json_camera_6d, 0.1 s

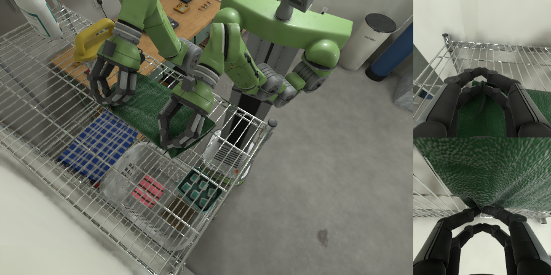R -245 -91 538, -39 89 23, 89 43 -15, 1, tips 18 -8 143, 18 9 143, -18 5 142, -18 -5 142. L -83 9 494, -49 87 2, -86 -48 18, 0, tips 18 3 146, 18 -5 147, -18 -9 144, -18 8 143. Camera 2078, 7 -47 -88
{"right": {"position": [-0.245, -0.091, 0.538], "rotation": [0.232, -0.146, 0.962, 0.892, 0.427, -0.150], "gripper": 0.001, "thumb": [0.018, -0.008, 0.143], "index": [0.018, 0.009, 0.143], "middle": [-0.018, 0.005, 0.142], "ring": [-0.018, -0.005, 0.142]}, "left": {"position": [-0.083, 0.009, 0.494], "rotation": [-0.169, -0.067, -0.983, -0.857, -0.482, 0.181], "gripper": 0.000, "thumb": [0.018, 0.003, 0.146], "index": [0.018, -0.005, 0.147], "middle": [-0.018, -0.009, 0.144], "ring": [-0.018, 0.008, 0.143]}}

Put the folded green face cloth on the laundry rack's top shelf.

{"right": {"position": [-0.245, -0.090, 0.538], "rotation": [0.232, -0.147, 0.961, 0.892, 0.427, -0.150], "gripper": 0.000, "thumb": [0.018, 0.019, 0.126], "index": [0.018, -0.030, 0.115], "middle": [-0.018, -0.030, 0.116], "ring": [-0.018, 0.030, 0.116]}, "left": {"position": [-0.084, 0.010, 0.494], "rotation": [-0.169, -0.066, -0.983, -0.858, -0.482, 0.180], "gripper": 0.000, "thumb": [0.018, -0.030, 0.121], "index": [0.018, 0.042, 0.106], "middle": [-0.018, 0.030, 0.114], "ring": [-0.018, -0.031, 0.114]}}
